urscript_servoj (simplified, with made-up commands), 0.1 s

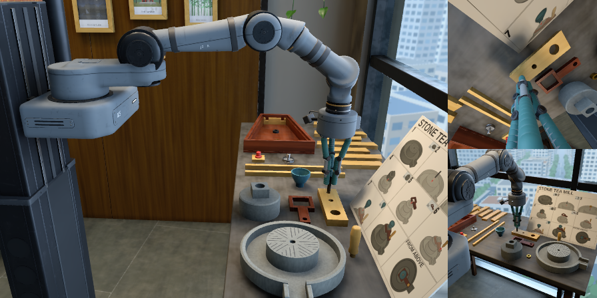R joints -11 3 74 51 -18 64 -10, 705 92 62, 0 0 -100, 0 -100 0, 8. Torso joints 823. Base. Camera 480 -914 545, -7 93 -37, 100 7 0
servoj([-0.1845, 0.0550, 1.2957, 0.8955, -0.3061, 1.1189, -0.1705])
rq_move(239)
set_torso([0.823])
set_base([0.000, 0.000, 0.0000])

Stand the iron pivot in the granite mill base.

servoj([-0.1712, 0.0755, 1.2050, 1.0284, -0.2910, 1.0723, -0.1889])
rq_move(255)
